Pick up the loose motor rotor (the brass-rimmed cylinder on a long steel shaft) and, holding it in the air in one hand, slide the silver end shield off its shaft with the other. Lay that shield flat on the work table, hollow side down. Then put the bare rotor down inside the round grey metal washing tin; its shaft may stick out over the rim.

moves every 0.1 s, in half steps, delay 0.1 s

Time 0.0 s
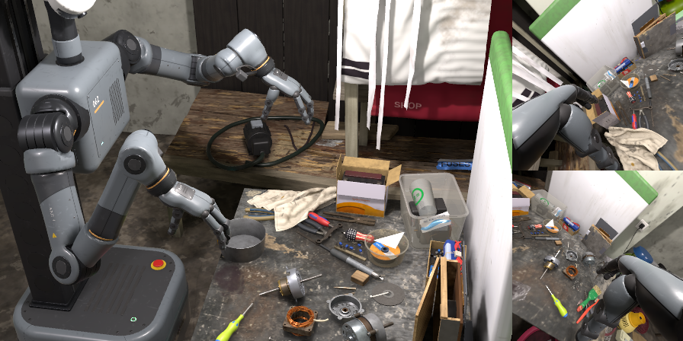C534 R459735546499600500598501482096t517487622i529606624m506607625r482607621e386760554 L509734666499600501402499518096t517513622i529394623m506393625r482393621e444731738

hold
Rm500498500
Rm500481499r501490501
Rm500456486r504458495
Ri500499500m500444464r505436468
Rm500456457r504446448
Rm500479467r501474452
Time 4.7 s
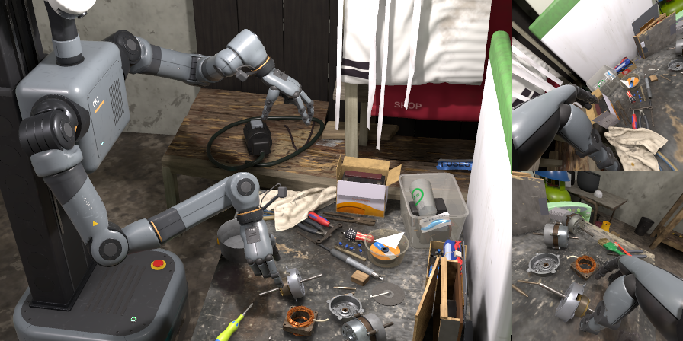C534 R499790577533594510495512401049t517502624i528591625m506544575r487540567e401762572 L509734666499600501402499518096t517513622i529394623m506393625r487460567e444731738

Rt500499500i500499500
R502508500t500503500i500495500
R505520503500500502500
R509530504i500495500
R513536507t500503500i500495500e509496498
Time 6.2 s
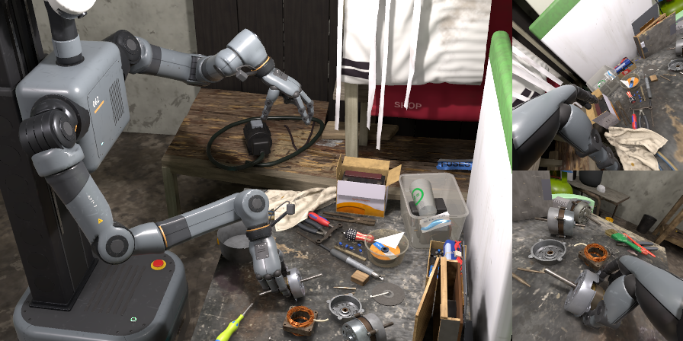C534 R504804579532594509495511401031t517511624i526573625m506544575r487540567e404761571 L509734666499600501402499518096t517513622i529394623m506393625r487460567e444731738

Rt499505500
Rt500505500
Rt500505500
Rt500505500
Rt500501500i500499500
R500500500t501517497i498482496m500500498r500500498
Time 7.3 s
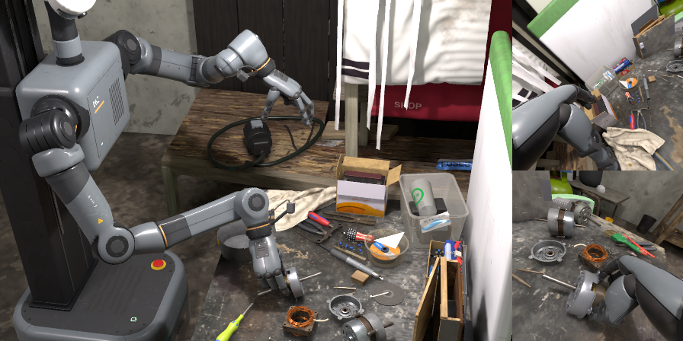C534 R504802579532594509495511401021t512521623i526573625m506544572r487540564e404761571 L509735664497600498402497518096t517513622i529394623m506393625r487460567e445731736

R491442510500490492500t512540484i497459481m500500497r500500497 L503522443481500520500
R484448517500482484500 L503524437480498524500
R478458524499476479500m500500497r500500497e454508469 L503524433480498524500
R475464527497474477500 L503526433478500524500
R475468527499474477500t513540484m500500497r500501498 L503526433478500524500
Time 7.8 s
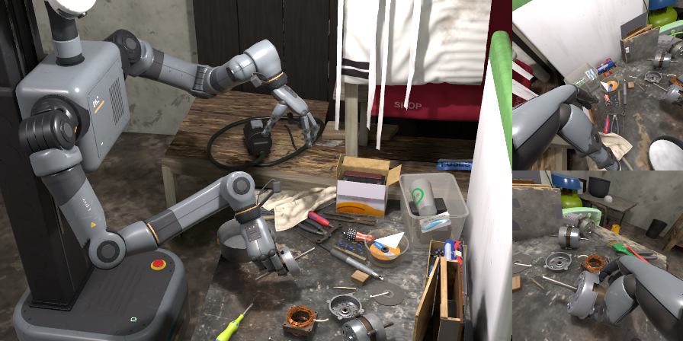C534 R501789582540591514508511401021t511521623i526573625m506544568r487540559e398762567 L510741648477596482404481519096t517513622i529394623m506393625r487460567e450735725

R475468527499474477500 L503526435478498526500
R476470525499476477500 L502528433478498524500
R476470525499476477500m500501498r500501499 L502528433478500524500
R478470526499474477500 L501528434478500524500
R478470526499474479500e457488465 L501530434480498524500
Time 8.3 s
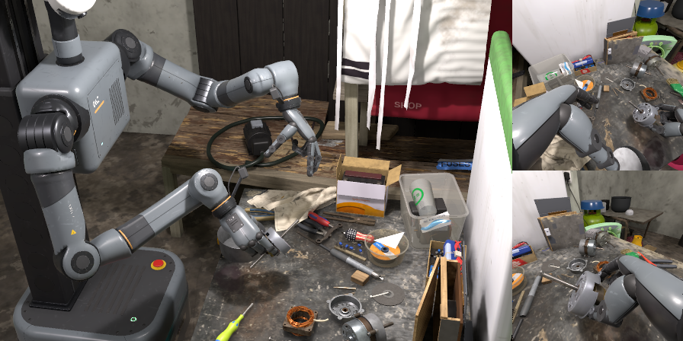C534 R494781590554581524533506406021t513521623i526573625m506544565r487541557e384762559 L510748628456582463410463525096t517513622i529394623m506393625r487460567e452739712

R481476520498480483500e466488469 L497532436481498520500
R486484515499486487500 L490534438483498519500
R492490508502492492500 L481536448489498514500
Rt512541484r500501500 L475536459492500506500
L472534471
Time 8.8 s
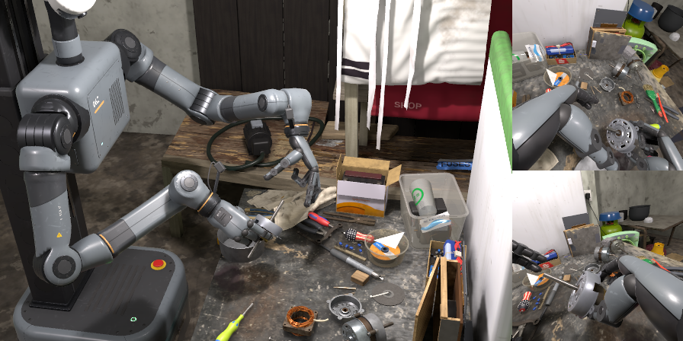C534 R490775595560573533549500413022t513521623i526573625m506545563r487542557e376760553 L508757611442565451418451531096t517513622i529394623m506393625r487460567e451743701

R500498500 L476528480
L484516488
L493506494
hold
hold
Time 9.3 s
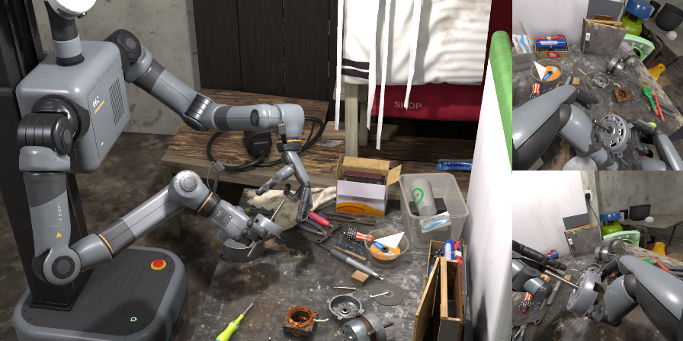C534 R490775595560573534549500413022t516520623i526573625m506545563r486543557e376760553 L503763606442564450419451532096t517513622i529394623m506393625r487460567e448746699

L493508494502500499500t500497501i500503501m500503500
L485516486503500497500t500495501i500504501m500505500
L478522480503500497500m500505500
L478526478t500497501i499506500m500505500
L480524481t500494500i499506500m500505500
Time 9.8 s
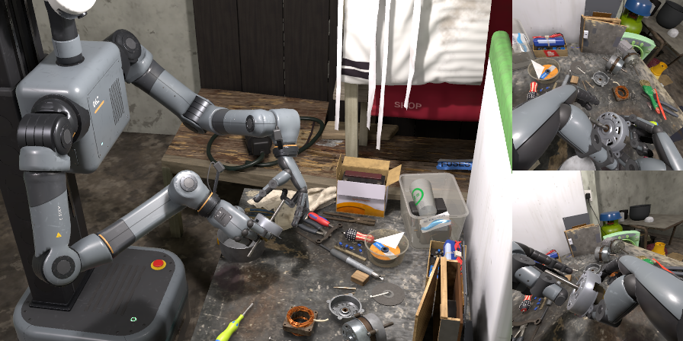C534 R490775595560573534549500413022t516520623i526573625m506545563r486543557e376760553 L500766603443566451418452531095t517508623i529398625m506397625r487460567e447748698

L483518486t500493500m500505500
L489510493t500494500i499505500m500505500
Lt500495500i499505500m500505500
Lt500494500i499505500m500505500
Lt500494500i499505500m500505500
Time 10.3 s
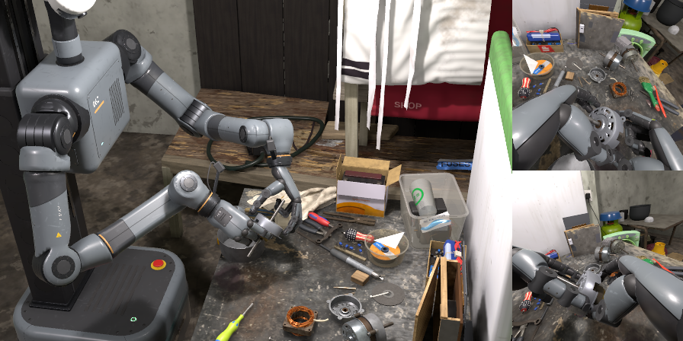C534 R490775595560573534549500413022t516520623i526573625m506545563r486543557e376760553 L497770600443566451418452531079t517501623i528407625m506405624r487460567e445750697

Lt500494500i499505500m500505500
Lt500494500i499505500m500505500
Lt500499500i500500501m500505500
Lt500496500i500502500m500501500
Lt500490500i500506500m500503499r500500498
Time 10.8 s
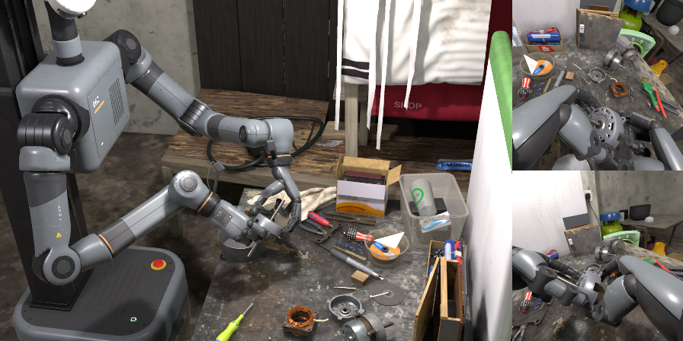C534 R490775595560573534549500413022t516520623i526573625m506545563r486543557e376760553 L497770600443566451418452531069t517496623i527410625m506410625r487460567e445750697

Lt500484500i499509500m500506500r500500497
Lt500482500i499509500m500508499
Lt501482499i499510500m500509499r500500497
Rt511542484i497458481 L502498500r500500497
L505492505t502483499r500500497
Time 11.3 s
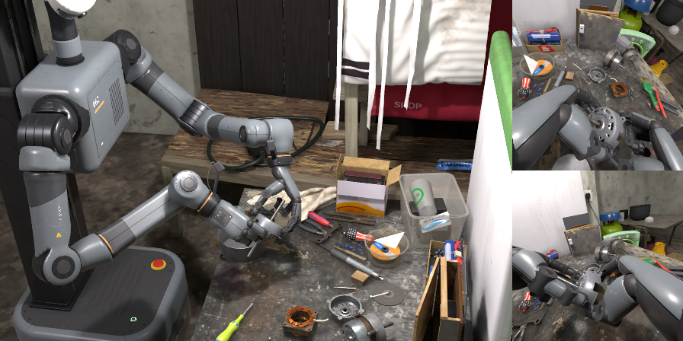C534 R490775595560573534549500413022t516520623i526573625m506545563r486543557e376760553 L497770600443566451418452531067t516494624i527411625m506411624r487460564e445750697

L510486511r500500497
L519478517
L524472522r500500497
L527468525
L527466523
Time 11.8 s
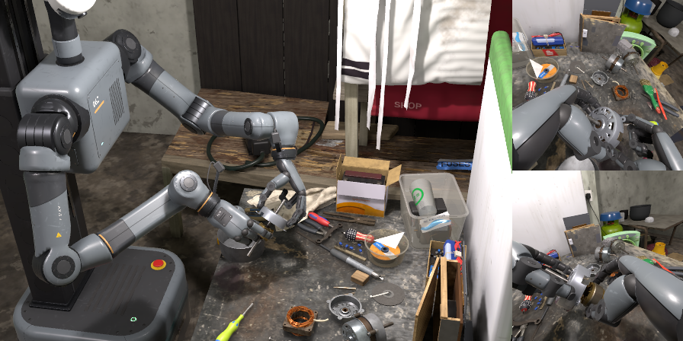C534 R490775595560573534549500413023t517520624i526573625m506545563r486543557e376760553 L501766603443566451418452531067t517494623i527411625m506411624r487460560e447748698

L527466523r500499498
L527466525
L527466525
L526470522r500498499
L521474517
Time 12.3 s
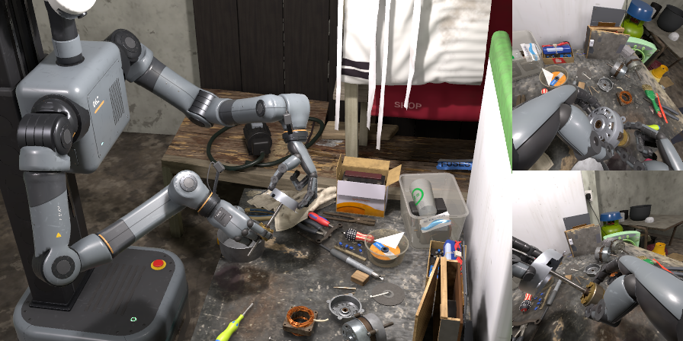C534 R490775595560573534549500413023t518520624i526573625m506545563r486543557e376760553 L508757610443566451418452531067t517494623i527411625m506411624r487459557e452743700

L514482511
L507490506
Rt507542483
hold
hold
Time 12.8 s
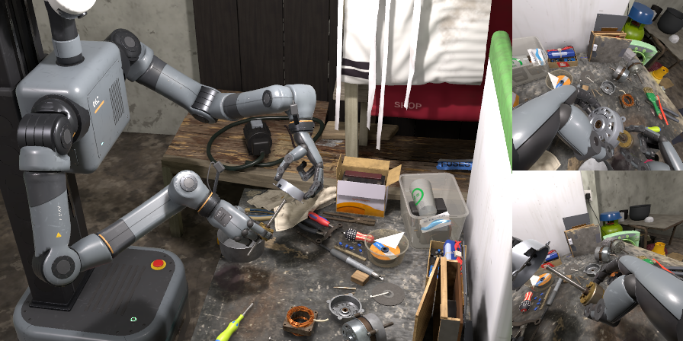C534 R490775595560573534549500413023t519520624i526573625m506545563r486543557e376760553 L512753613443566451418452531067t517494623i527411625m506411624r486457556e454740700

R493498488498500501500 L500508500503500495500
R486498474497498503500 L500520500509502488500
R477498460499498506500 L502538499515502481500
R470496452496498507500e469478466 L503552497521502474500
R467496447496498507500e466472463 L503560497523502471500
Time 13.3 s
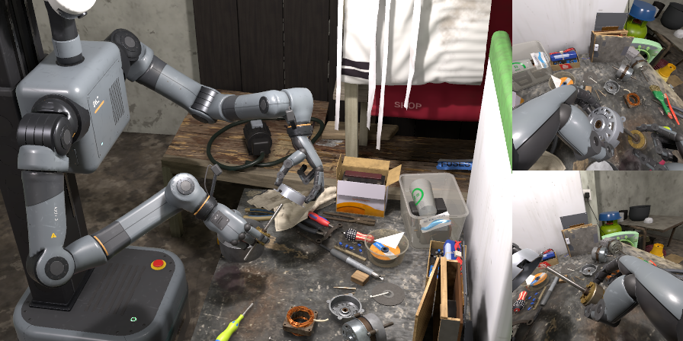C534 R488775590558575533550500413023t518520624i526573625m506545563r486543557e372758550 L512758613448574456414457529067t517494623i527411625m506411624r486457556e453741701

R470496446496498507500t507542483i497459481e465472465 L503562497524502469500
R470498446496500509500e466472469 L503562497524502469500
R471496450496500509500e468470472 L503562497521502470500
R475496459496498507500e471474477 L501564496521502470500
R481498469e479480483 L501566496524502469500
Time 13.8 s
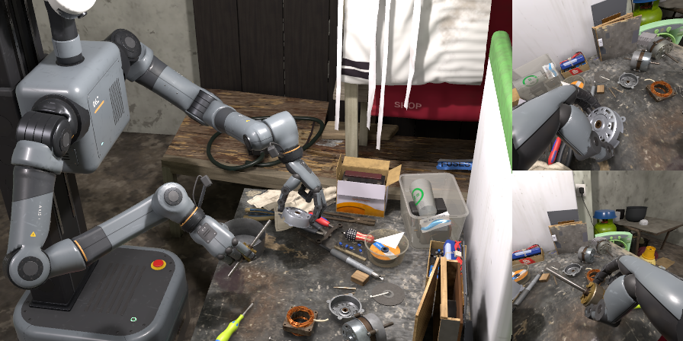C534 R479775575551580531551501414023t517520624i526573625m506545563r486543557e363751540 L514776612471593476406477523067t517494623i527411625m506411624r486457556e451743701

R490498483500500502500 L503568497524502469500
L503568497521502470500
L500572498518502477500
L500572498511500486500e489510487
L500560500504500493500e492506492
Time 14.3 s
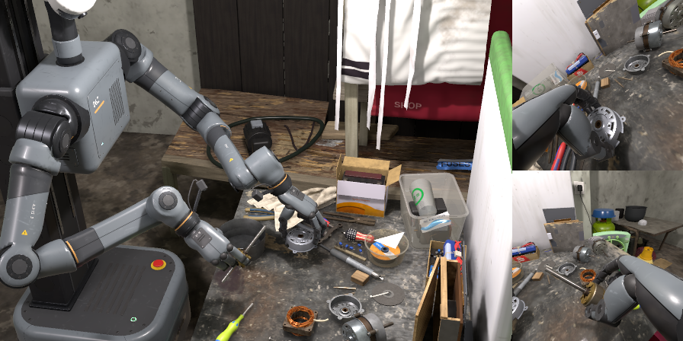C534 R477775571549582531551502414023t517520624i526573625m506545563r486543557e360748538 L516795612496600497403497523067t517494623i527411625m506411624r486457556e448747698

L500544500501500496500
L500532500
L500520500
L500510502
L498502500
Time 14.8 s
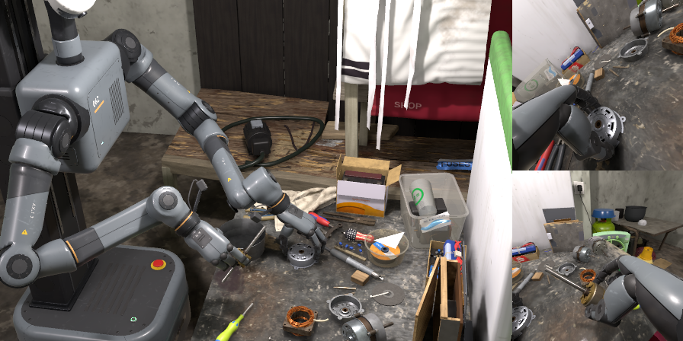C534 R477775571549582531551501414023t517520624i526573625m506545563r486543557e360748538 L516807612500600500403500523067t517494623i527411625m506411624r486457556e446748696

hold
hold
Rt507542483 Lt500487500i499507500m500506500
Lt500496500i500503500m500502500
Lt500501500i500499500m500499500
